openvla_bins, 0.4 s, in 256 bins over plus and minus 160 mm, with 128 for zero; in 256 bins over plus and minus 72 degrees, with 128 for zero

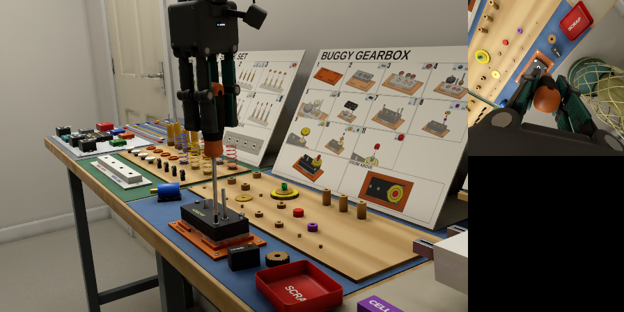R -31 -55 643, 6 97 25, -61 23 -76, 30. Camera 291, -6 -97 -24

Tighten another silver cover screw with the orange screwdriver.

126 128 127 133 202 146 48
